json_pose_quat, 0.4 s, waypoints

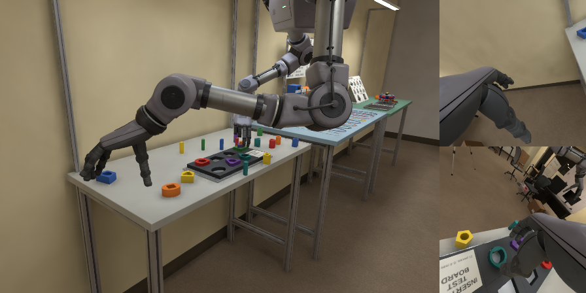R 114 -303 953, 0 0 -100, 10 100 0, 59, tips 15 10 124, 24 84 125, 5 84 126, -11 40 66, -27 37 59. L 493 357 1074, 12 3 -99, -98 18 -11, 96, tips 15 12 123, 26 -105 124, 5 -106 125, -16 -106 122, -40 -102 103. Base. Camera 329 972 1340, -7 -95 -31, -100 7 2
{"right": {"position": [0.114, -0.303, 0.953], "rotation": [0.001, 0.049, 0.999, -0.001], "gripper": 0.059, "thumb": [0.015, 0.010, 0.124], "index": [0.024, 0.084, 0.125], "middle": [0.005, 0.084, 0.126], "ring": [-0.011, 0.040, 0.066], "little": [-0.027, 0.037, 0.059]}, "left": {"position": [0.493, 0.357, 1.074], "rotation": [0.056, -0.638, 0.768, -0.027], "gripper": 0.096, "thumb": [0.015, 0.012, 0.123], "index": [0.026, -0.105, 0.124], "middle": [0.005, -0.106, 0.125], "ring": [-0.016, -0.106, 0.122], "little": [-0.040, -0.102, 0.103]}, "base": [0.000, 0.000, 0.000]}

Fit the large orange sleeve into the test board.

{"right": {"index": [0.024, 0.083, 0.125]}, "base": [0.000, 0.000, 0.061]}
